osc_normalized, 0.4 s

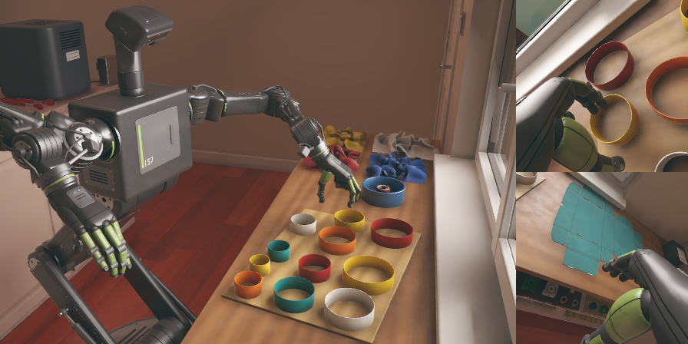R 300 -411 236, 0 0 -100, 100 0 0, 96, tips 15 -12 123, 21 106 124, 4 106 125, -13 107 122, -28 104 102. L 481 303 91, 0 -1 -100, -97 -24 0, 66, tips 15 -6 124, 24 -87 125, 6 -87 125, -10 -40 66, -21 -39 60. Base. Camera 949 -957 728, -46 80 -38, 87 50 -1

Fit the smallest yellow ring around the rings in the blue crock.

[0.001, -0.003, -0.002, 0.000, 0.000, 0.000, -1.00, 0.000, 0.000, 0.000, 0.000, 0.000, 0.000, 0.000, 0.000, 0.000, 0.000, 0.000, 0.000, 0.000, 0.000, 0.000, -0.129, -0.573, 0.004, 0.005, -0.006, -0.142, -0.39, 0.000, 0.000, 0.000, 0.000, 0.000, 0.000, 0.000, 0.000, 0.000, 0.000, 0.000, 0.000, 0.000, 0.000, 0.000, 0.000, 0.000, 0.000]
